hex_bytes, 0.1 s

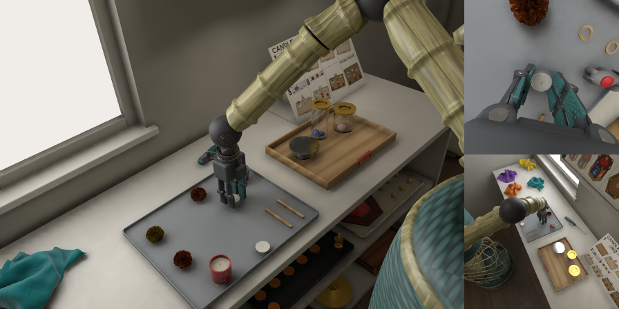R -68 840 894, 0 100 0, 66 0 75, 36. Base. Camera 876, -5 61 79, 100 8 0

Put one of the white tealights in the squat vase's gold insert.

7EA89373681481483AB90800800800
